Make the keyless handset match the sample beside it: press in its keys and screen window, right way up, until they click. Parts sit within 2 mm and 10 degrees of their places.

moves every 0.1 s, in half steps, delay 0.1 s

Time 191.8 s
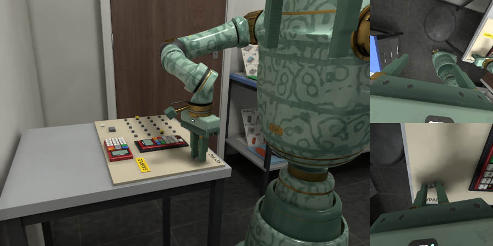C519 R518591433501600500440500580017e495524500 L543508346500600500462500593110e615448347

R502500501500500500497
R502496501
R502478501
R499462502499496502500
R496466509499476502500
R492480518500450500500
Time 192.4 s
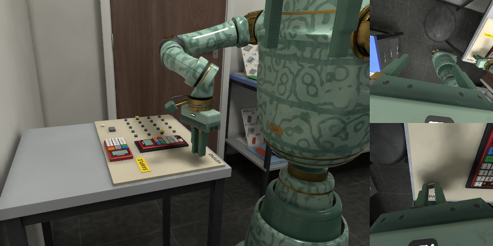C519 R517585433500600500435500576017e494520501 L543508346500600500462500593110e615448347

R486490531501420498500
R480492539502398501500
R480492544502386501500
R480492544502382501500
R477494545501382498500
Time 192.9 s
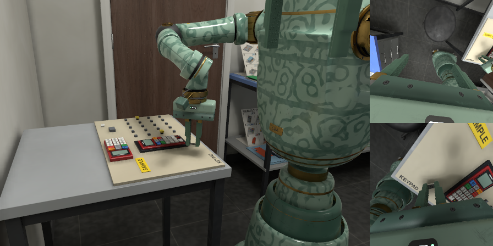C519 R513583443500600500400500497017e491510509 L543508346500600500462500593110e615448347

R477496545501380498500
R477498545500380500500
R479500546500380500500
R479504546502380501500
R478504543502380501500
